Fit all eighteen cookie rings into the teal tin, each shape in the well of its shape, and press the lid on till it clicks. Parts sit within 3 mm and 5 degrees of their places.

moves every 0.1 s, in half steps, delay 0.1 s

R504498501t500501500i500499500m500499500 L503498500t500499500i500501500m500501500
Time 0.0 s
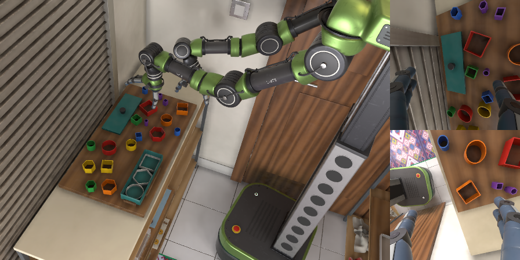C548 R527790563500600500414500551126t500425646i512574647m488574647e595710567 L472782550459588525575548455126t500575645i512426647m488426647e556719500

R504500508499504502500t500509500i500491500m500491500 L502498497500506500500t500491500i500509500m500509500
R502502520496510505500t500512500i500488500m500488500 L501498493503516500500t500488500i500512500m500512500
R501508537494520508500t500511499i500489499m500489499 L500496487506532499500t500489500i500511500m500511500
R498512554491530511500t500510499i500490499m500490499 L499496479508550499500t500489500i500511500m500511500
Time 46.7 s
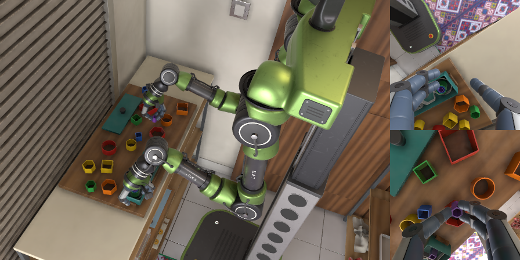C548 R486800532503600503589496544009t500488645i512513646m488513646e581762520 L479789428500600500417500445051t500535645i512466647m488466647e570764412

R489502328500478500500
R489502328498480499500
R488502329498480499500
R488502329498480499500
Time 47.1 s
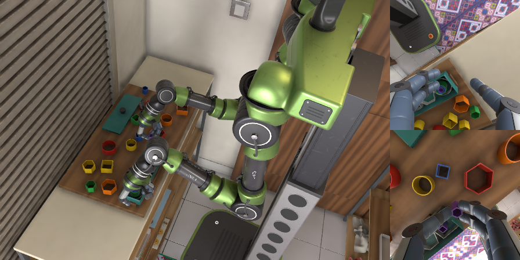C548 R484800505503600503584495555009t500488645i512513646m488513646e580762514 L479789428500600500417500444051t500535645i512466647m488466647e570764412

R488502335500480500500
R489506343500480500500
R491516367499484502500
R492528394497488500500
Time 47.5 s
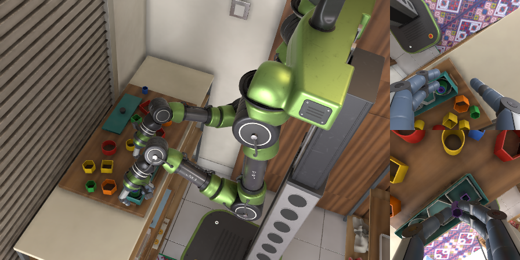C548 R481801480503600504577495564009t500488645i512513646m488513646e575760508 L479789428500600500417500444051t500535645i512466647m488466647e570764412

R497526433
R499518463499496502500
hold
hold
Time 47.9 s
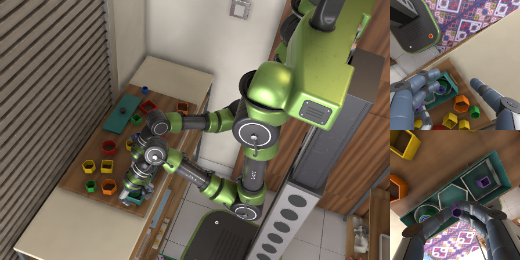C548 R481804469503600504574496567009t500488645i512513646m488513646e572758504 L479789428500600500417500444051t500535645i512466647m488466647e570764412

hold
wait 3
R498504499
hold
hold
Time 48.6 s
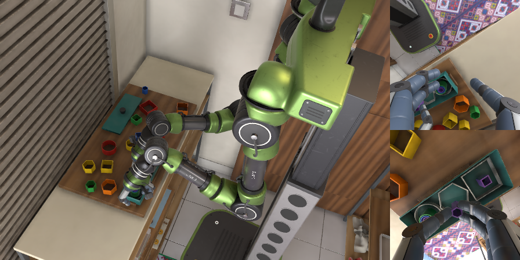C548 R481804469502600503574496567009t500488645i512513646m488513646e572759504 L479789428500600500417500444051t500535645i512466647m488466647e570764412

hold
R495502496501500498500
R494504495
R494508495
R495512496
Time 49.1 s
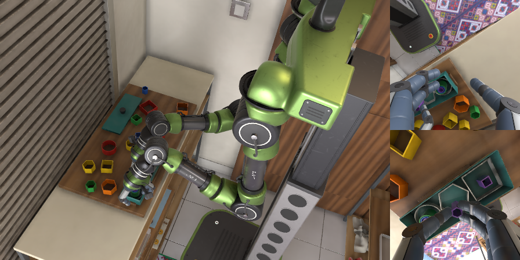C548 R480804469503600504574496567009t500488645i512513646m488513646e571758503 L479789428500600500417500444051t500535645i512466647m488466647e570764412

R497522498
R500530497
R501536498
R501538498
